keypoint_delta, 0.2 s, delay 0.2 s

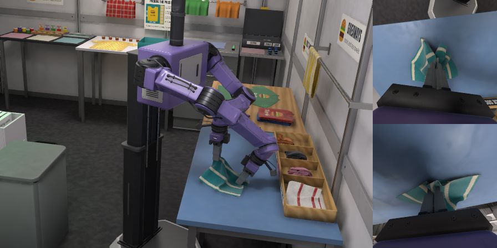R 285 889 1599, -44 89 14, -31 0 -95, 6. L 180 798 1631, 1 100 1, 41 -1 91, 4. Base. Camera 1709, 2 37 93, 100 -6 0

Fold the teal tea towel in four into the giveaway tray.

R497478500519510490522511498 L501494500500501504497501495
